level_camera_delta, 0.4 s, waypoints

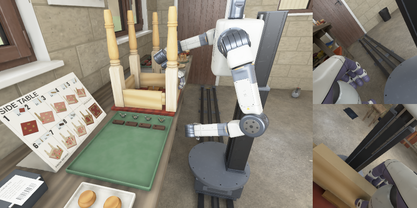R 124 420 1016, -1 100 1, 99 2 -13, 15, tips 16 31 124, 22 61 126, 4 60 125, -13 59 121, -27 57 109. L 262 725 882, 19 94 28, -36 33 -87, 34, tips 15 -22 124, 21 -72 126, 4 -71 125, -13 -72 122, -27 -74 109. Base. Camera 1284, -2 47 88, 100 3 0

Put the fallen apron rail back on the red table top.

R499499494500500500485t501522492i498486495m500496498r500498499l500500500 L500500500500500500501t500501500i500500500m500500500r500500500l500501500 B500500500
